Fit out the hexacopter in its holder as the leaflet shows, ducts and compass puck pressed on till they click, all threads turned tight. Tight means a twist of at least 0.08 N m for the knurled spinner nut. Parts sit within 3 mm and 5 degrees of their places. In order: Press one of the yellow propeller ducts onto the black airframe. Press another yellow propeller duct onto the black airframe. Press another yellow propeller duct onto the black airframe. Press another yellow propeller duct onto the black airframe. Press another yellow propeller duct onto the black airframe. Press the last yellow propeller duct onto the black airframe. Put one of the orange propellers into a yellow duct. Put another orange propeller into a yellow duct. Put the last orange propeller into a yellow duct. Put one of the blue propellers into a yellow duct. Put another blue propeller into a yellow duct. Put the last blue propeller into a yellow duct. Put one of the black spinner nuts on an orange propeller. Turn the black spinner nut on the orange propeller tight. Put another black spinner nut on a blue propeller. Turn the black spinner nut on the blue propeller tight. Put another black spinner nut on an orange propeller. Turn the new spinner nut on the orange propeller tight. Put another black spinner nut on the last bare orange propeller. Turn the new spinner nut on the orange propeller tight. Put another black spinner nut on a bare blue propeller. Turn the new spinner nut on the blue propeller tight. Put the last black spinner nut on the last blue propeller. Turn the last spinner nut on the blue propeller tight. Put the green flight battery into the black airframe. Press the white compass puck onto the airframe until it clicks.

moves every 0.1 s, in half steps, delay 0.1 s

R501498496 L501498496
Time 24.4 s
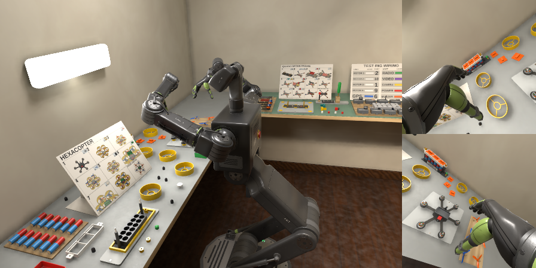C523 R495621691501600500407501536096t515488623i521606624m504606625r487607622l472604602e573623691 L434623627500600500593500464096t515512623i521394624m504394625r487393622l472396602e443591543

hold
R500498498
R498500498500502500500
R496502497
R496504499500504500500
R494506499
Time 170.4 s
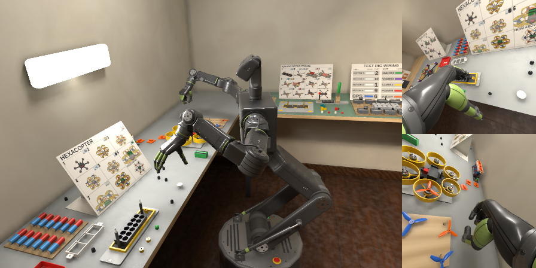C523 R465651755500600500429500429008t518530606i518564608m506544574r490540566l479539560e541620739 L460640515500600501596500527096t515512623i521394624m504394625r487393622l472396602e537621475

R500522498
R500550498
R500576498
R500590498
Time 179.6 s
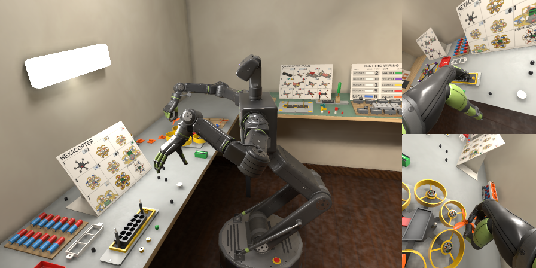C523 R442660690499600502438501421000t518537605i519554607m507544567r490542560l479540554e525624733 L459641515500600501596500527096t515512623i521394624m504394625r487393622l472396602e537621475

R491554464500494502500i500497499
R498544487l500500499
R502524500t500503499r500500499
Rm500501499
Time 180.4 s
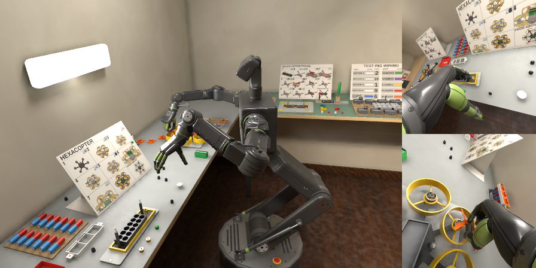C523 R439673681498600503441501419000t517537606i519554608m507545566r490541559l478540553e521629730 L459641515500600501596500527096t515512623i521394624m504394625r487393622l472396602e537621475

Rm500500499
R504498503l501500499
hold
Rt500502499i500498498m500500501l501500500
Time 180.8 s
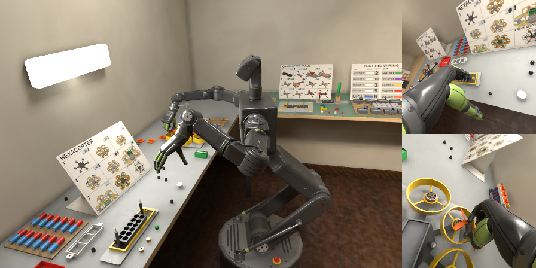C523 R439673681498600503441501419000t518537606i519554608m507545565r490542558l478541552e521629730 L459641515500600501596500527096t515512623i521394624m504394625r487393622l472396602e537621475

Rm500499502r500499501l500499502
Rr500499502
R502498500495500505500m500500502
R504496501485500515500
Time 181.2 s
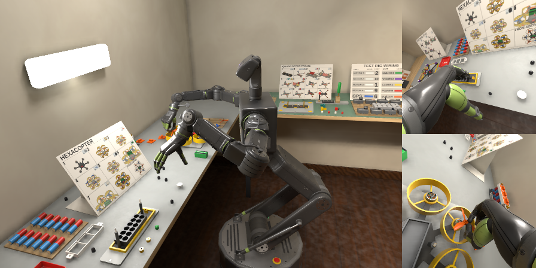C523 R439673681498600502441500419000t517537606i519554608m507544566r490541559l478540554e521629730 L459641515500600501596500527096t515512623i521394624m504394625r487393622l472396602e537621475

R504496501478500522500
R506496501474500522500
R506496501473500523500
R504496501475500524500
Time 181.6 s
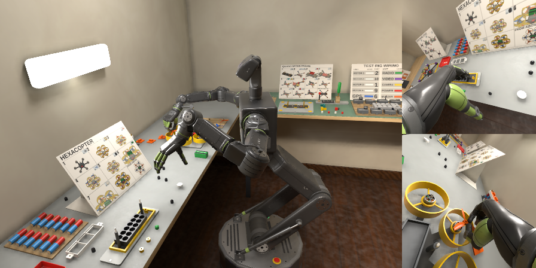C523 R439672681482597485443478421000t517537606i519554608m507544567r490541560l478540554e528632734 L459640515500600501596500527096t515512623i521394624m504394625r487393622l472396602e537621475

R504498501481500517500
R502498500490500508500
Ri501497498
hold
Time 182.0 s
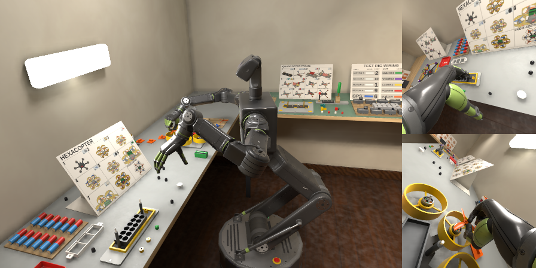C523 R439672681472593475446463424000t517537606i519554608m507544567r490541560l478540554e534635736 L460640515500600501596500527096t515512623i521394624m504394625r487393622l472396602e537621475

hold
R502504502
R502510502
R500508502m500500499
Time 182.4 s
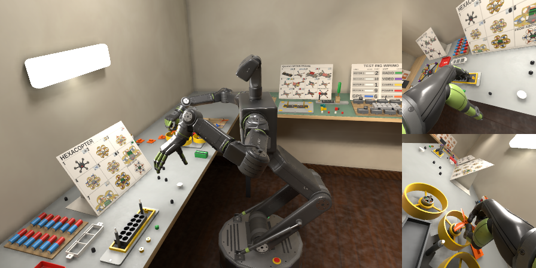C523 R439673681472593475446463424000t517537606i519554608m507544568r490541560l478540554e534636736 L459640515500600501596500527096t515512623i521394624m504394625r487393622l472396602e537621475

R500504500t501502499
hold
R502502500
R502504500i500497499
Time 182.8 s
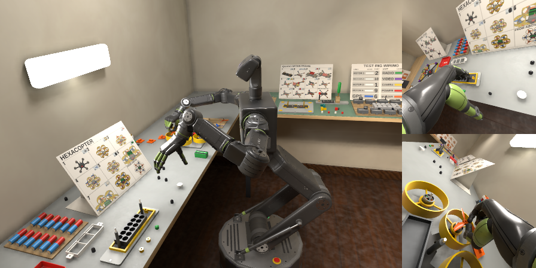C523 R439674681472593475446463424000t518537606i519554608m507544567r490541560l478540554e534636736 L459640515500600501596500527096t515512623i521394624m504394625r487393622l472396602e537621475

R502504500m500500501
R502502500
hold
hold
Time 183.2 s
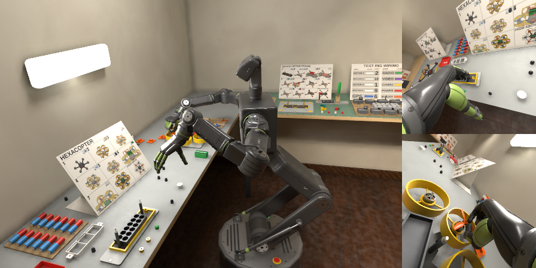C523 R439675681472593475446463424000t518537606i519554608m507544567r490541560l478540554e534637736 L459640515500600501596500527096t515512623i521394624m504394625r487393622l472396602e537621475

R500502500
R500506500502500498500i500498499
R500506498510500490500t500501500i500499500
R498504498520500479500t500499500i500501500e463478489
R498504498526498472500t500497500i500504500
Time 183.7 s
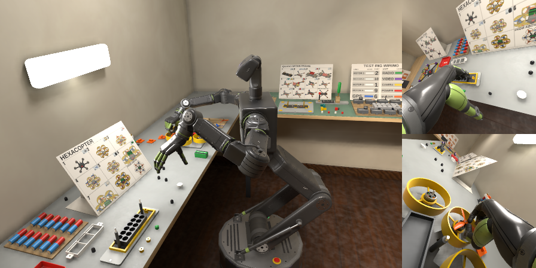C523 R439676681475594478445468423000t518537606i519553608m507544567r490541560l478540554e533636735 L460640515500600501596500527096t515512623i521394624m504394625r487393622l472396602e537621475

R498502500528500473500t500494501i499506499
R498504498528500473500t500492501i499508500m500500502r500500502l500500502
R498504498523498476500t500496500r500500503
R498500500515498485500t500500499m500500502r500501503
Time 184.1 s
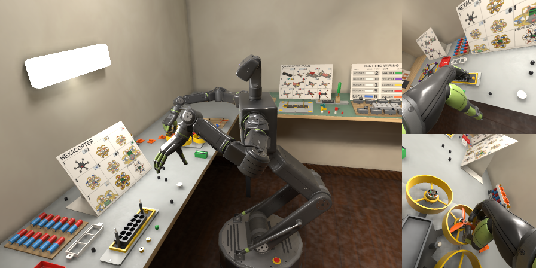C523 R439678681496600497441495419006t517531607i518560608m507544568r490541560l478540555e523631731 L459641515500600501596500527096t515512623i521394624m504394625r487393622l472396602e537621475

Rm499499505r500500502l500500502
R504498501r500500502
R504498501m500500502l500500502
Rm500500501r500499502
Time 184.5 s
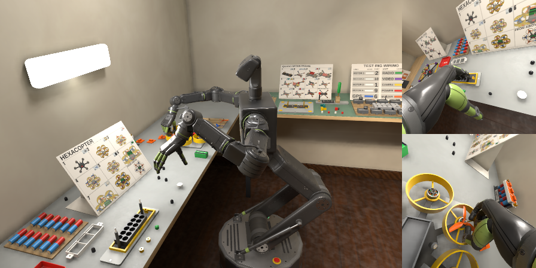C523 R440678681503600504442505419007t518531606i518563608m506543573r490541564l478540558e519630729 L459641515500600501596500527096t515512623i521394624m504394625r487393622l472396602e537621475

Rl501500501
Rm500500501
Rl501499501
Rt500499500i500501499
R502496500
R502494500t500498501i500502500
R500492502t500498500
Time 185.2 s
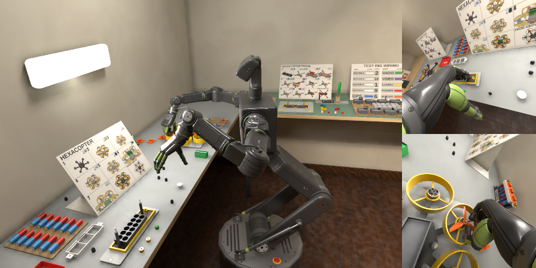C523 R439678681503600504442505419008t517531606i518564607m506543574r490540566l479539559e519630729 L459641515500600501596500527096t515512623i521394624m504394625r487393622l472396602e537621475

R500492502
R500490502t500499500
R502488500
R502486500
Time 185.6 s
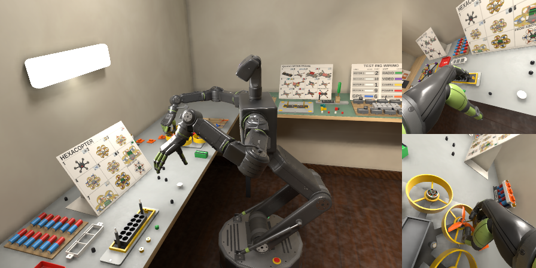C523 R439677681503600504442505419010t518529606i518565608m506543574r490540566l479539559e518630729 L459641515500600501596500527096t515512623i521394624m504394625r487393622l472396602e537621475

R502490500
hold
R502498500
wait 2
Lm500501500
Li498500500m500515500r500508501l500501501
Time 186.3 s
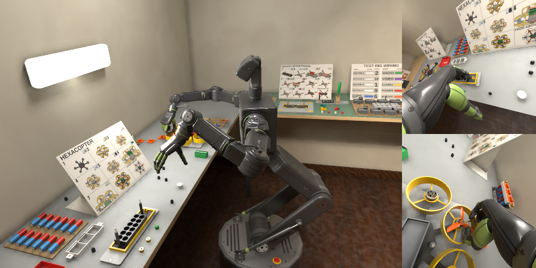C523 R439675681503600504442505419010t518529606i518565608m506543574r490540566l479539559e518629729 L459641515500600501596500527096t515512623i521394624m504394625r487393622l472396602e537621475

Li496500500m500547485r500538496l502520507
Li495500500m501554465r502562471l505552498
Lm502539454r502552451l507561471
Li498500500m502516466r503524452l505539452
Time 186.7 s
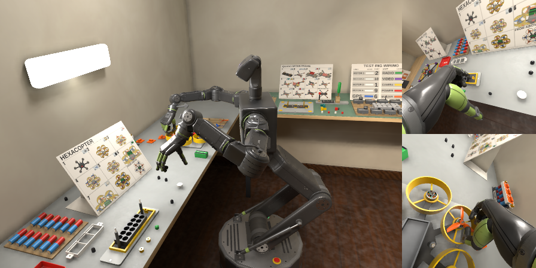C523 R439675681503600504442505419010t518529606i518565608m506543574r490540566l479539559e518629729 L459641515500600501596500527076t515512623i517395624m505448599r488448604l475437606e537621475

Lr501504474l502512465
Ll500500484
Lr500500498l500499495
R502486500500504500500 L500498512t500489501i500511501m500500499r500500499
